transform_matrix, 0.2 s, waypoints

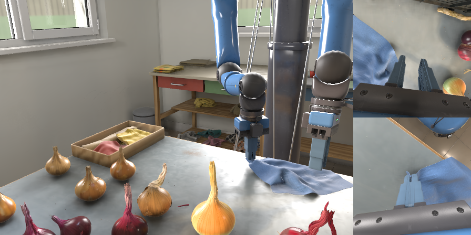R 424 76 32, -1 1 -100, -73 68 1, 2. L 543 296 113, 19 0 -98, 98 0 19, 29. Base. Camera 1262 435 452, -75 -58 -31, -60 80 -3
right matrix: -0.683 -0.730 -0.006 0.424 -0.730 0.683 0.005 0.076 0.000 0.008 -1.000 0.032; gripper: 0.002
left matrix: -0.004 0.981 0.194 0.543 1.000 0.003 0.002 0.296 0.001 0.194 -0.981 0.113; gripper: 0.029
base: 0.000 0.000 0.000

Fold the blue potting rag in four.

right matrix: -0.616 -0.788 -0.002 0.434 -0.788 0.616 0.005 0.059 -0.003 0.005 -1.000 0.032; gripper: 0.003
left matrix: -0.003 0.983 0.184 0.544 1.000 0.003 0.001 0.281 0.001 0.184 -0.983 0.112
